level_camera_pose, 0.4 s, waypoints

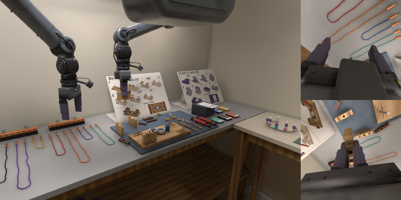R -135 246 969, 0 100 1, 36 1 -93, 16. L -342 298 797, 0 100 0, 16 0 99, 94. Base. Camera 457, 1 28 96, 100 -2 0
R466561492500600501536501407016 L415574449500600500516500599094 B500500500

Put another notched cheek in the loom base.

R479560475500600500550500413010
